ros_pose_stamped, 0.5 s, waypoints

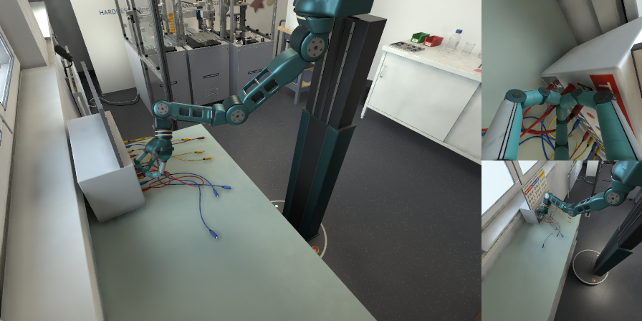R 694 -94 131, 63 -2 -77, 37 -87 32, 1, tips 0 -10 138, 4 3 134, -9 5 138. Base. Camera 753 685 792, -40 -65 -64, -86 50 2
pose: {position: {x: 0.6940, y: -0.0935, z: 0.1309}, orientation: {x: 0.913, y: 0.233, z: 0.323, w: 0.091}}
gripper: {position: 0.0006}
thumb: {thumb_x: 0.0000, thumb_y: -0.0100, thumb_z: 0.1378}
index: {index_x: 0.0044, index_y: 0.0025, index_z: 0.1342}
middle: {middle_x: -0.0092, middle_y: 0.0053, middle_z: 0.1378}
base: {forward: 0.0000, left: 0.0000, turn_left: 0.000}

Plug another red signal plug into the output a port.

pose: {position: {x: 0.6911, y: -0.0935, z: 0.1308}, orientation: {x: 0.913, y: 0.233, z: 0.323, w: 0.091}}
gripper: {position: 0.0191}
thumb: {thumb_x: 0.0000, thumb_y: -0.0188, thumb_z: 0.1375}
index: {index_x: 0.0155, index_y: 0.0096, index_z: 0.1362}
middle: {middle_x: -0.0167, middle_y: 0.0093, middle_z: 0.1367}
base: {forward: -0.0002, left: 0.0000, turn_left: 0.000}
